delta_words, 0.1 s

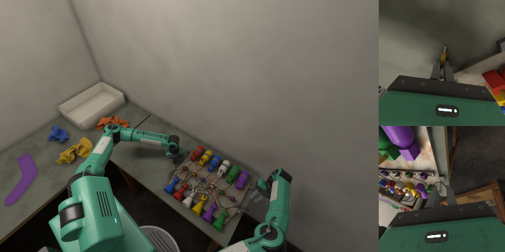R 380 1040 367, -48 85 -21, 78 31 -54, 22. L -82 1145 657, 2 99 -10, 99 0 17, 10. Base. Camera 1145, 1 76 66, 100 -1 0

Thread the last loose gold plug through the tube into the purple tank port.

R right 0 tipaway 0 L up 31 away 2 tipaway 13 tipleft 2 close 9 B500500500
